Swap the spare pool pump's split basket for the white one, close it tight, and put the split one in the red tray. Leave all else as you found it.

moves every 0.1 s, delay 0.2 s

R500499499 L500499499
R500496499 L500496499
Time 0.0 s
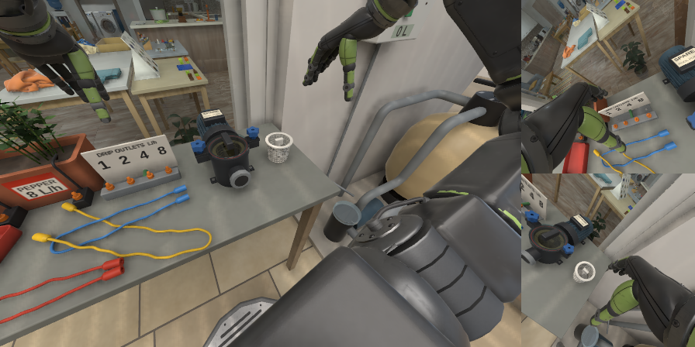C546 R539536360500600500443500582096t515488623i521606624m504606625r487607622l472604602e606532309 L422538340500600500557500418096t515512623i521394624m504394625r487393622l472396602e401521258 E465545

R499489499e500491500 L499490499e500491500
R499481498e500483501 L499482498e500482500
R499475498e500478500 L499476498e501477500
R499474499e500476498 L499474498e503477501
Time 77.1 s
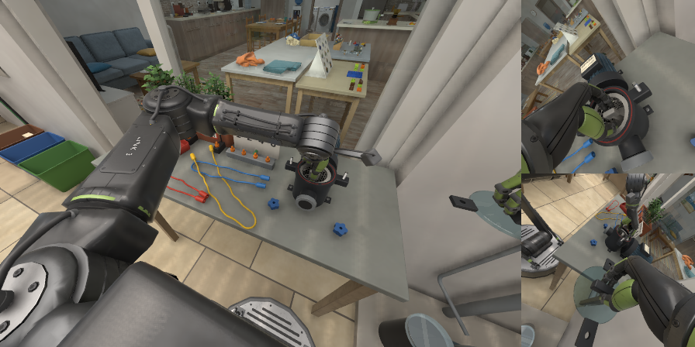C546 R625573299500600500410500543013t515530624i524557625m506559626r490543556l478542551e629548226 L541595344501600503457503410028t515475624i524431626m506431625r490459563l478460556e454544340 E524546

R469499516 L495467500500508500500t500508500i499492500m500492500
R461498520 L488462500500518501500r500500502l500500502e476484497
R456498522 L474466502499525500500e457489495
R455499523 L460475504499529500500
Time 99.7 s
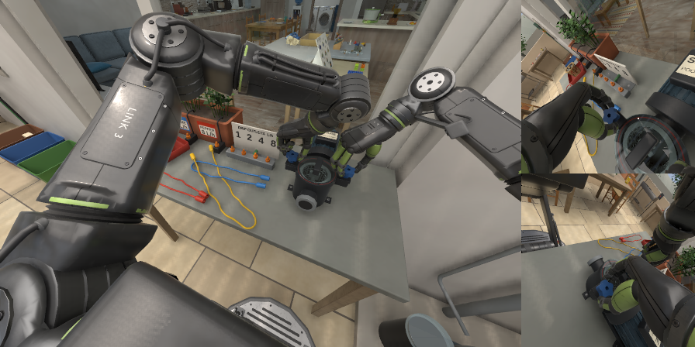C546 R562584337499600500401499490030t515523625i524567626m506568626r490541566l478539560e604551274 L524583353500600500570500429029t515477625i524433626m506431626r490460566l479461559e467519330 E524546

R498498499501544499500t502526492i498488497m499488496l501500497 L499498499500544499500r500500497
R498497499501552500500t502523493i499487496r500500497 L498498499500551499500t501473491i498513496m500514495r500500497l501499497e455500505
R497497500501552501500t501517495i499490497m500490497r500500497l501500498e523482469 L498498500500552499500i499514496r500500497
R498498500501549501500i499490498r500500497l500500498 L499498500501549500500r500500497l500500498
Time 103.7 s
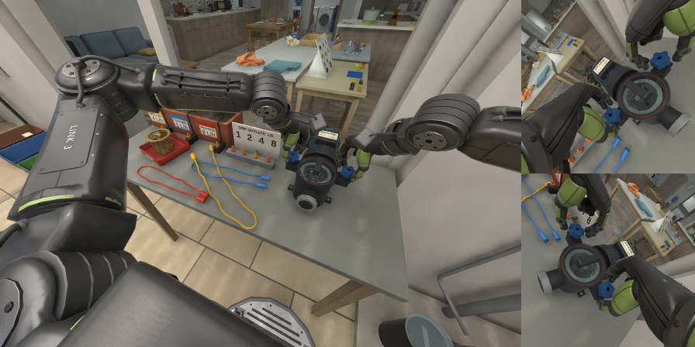C546 R562584338500600499470501595041t515519624i523575625m506575626r490540566l479539560e617533256 L524583353500600500444500417040t515481624i524425625m507425625r490460565l478461560e435529335 E524546

R501499499500458500500e496547518 L500499499500458500500e539487500
R501500499500452499500 L500499499500453500500
R500500499500448499500 L500499499500449500500e548494497
R499499499500447500500 L500500498499447501500e549488491
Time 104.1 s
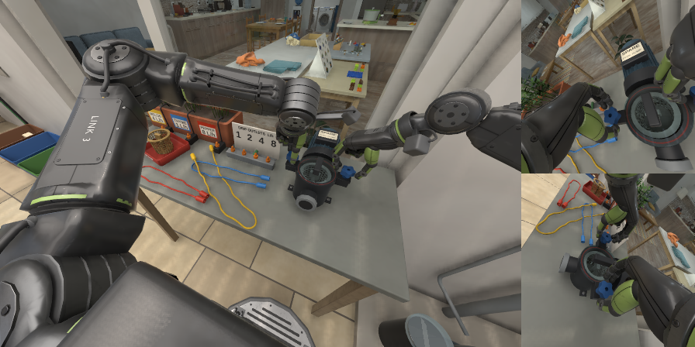C546 R562584338500600499419500559041t515519624i523575625m506575626r490540566l479539560e615550263 L524583353501600500504500400040t515481624i524425625m507425625r490460566l478461560e451524335 E524546

R499499499500454500500t500509500i500491500m500490500 L500499498499455500500t500491500i500509500m500510500e543481486
R500498499501474500500t500512500i500488500m500488500e481503518 L500498499500474500500t500489500i500512500m500512500
R500498499501492499500t500506500i500495500m500495500 Lt500492500i500508500m500504500
R499499498500499499500t500507498i499498499m500499498r500500499l500500499 Lt500494498i499500499m499503497r500500499l501500499
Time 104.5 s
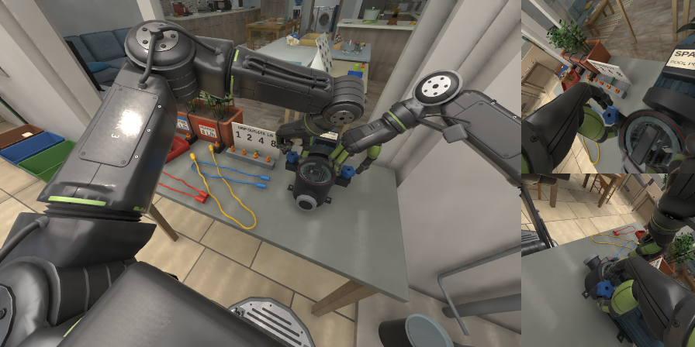C546 R562584337499600500400499493032t515523624i524570626m506570626r490540566l479539560e604552274 L524583353500600500567500426031t515477624i524430625m507430626r490460566l478461560e467519330 E524546

R500500499500510499500t501518494i499494497m500494496r500500497l500500497 L499500498500510500500t501483495i498504498m499508496r500500497l501500498
R499499499500531500500t503527491i499489496m500489495 L499499499500531500500t502474491i498510496m499513494l501500497e477494502
R498498499501547500500r500500497l501500497 L499498499500547499500r500500497
R498498499501550500500t503526491i498486496m499486495r500500497l501501497 L498498499501551499500t501474492i499513497m500515495r500500497l501500497
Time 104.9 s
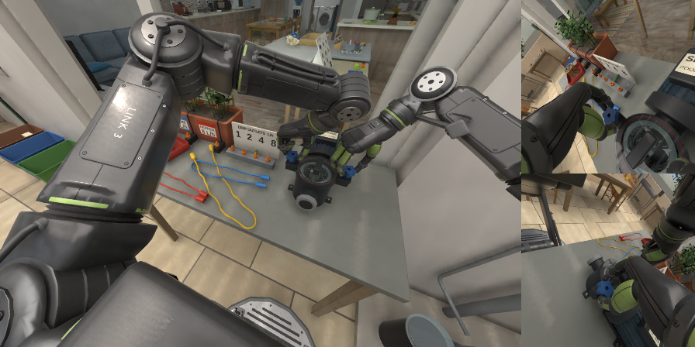C546 R562584337500600500401500512028t515525624i524569625m507569625r490540564l479539557e608552270 L524583353500600499553500415027t516474624i523433625m506431625r490460564l479461558e463517330 E524546

R497498499501549500500e520487473 L498498500501550499500r500500497e454506503
R497498500501547501500r500500497l500500498 L498498500501547500500t500474491r500500497l500500498
R498498500501544501500t504527491l500500498 L498498500500544500500m499514495r500500497l500500498
R498497500501543500500r500501497l500500498 L499498500500544499500e462517501
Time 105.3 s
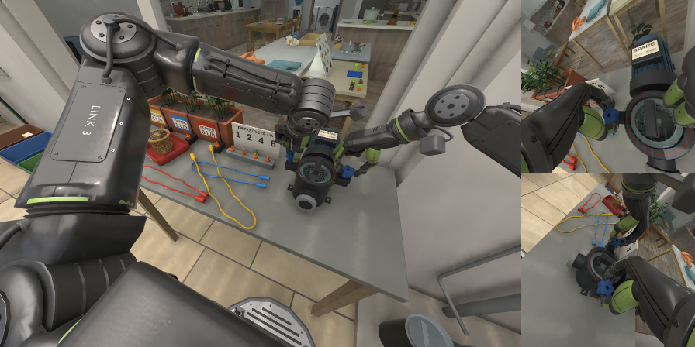C546 R562584338501600500428501570028t514525624i523568625m506568625r490540561l479540555e617548259 L524583353500600500490500400026t517474624i524434625m507432625r490460561l480461555e444520332 E524546

R498497500501544500500 L498498500501544499500r500499498l500499498
R498497501501544500500t505527491l500501498 L498498500501543499500
R498497501501542500500r500501499 L498498501500542499500
R498497501501541500500 L498498501500541499500t499474491i498512496r499499499l500499499
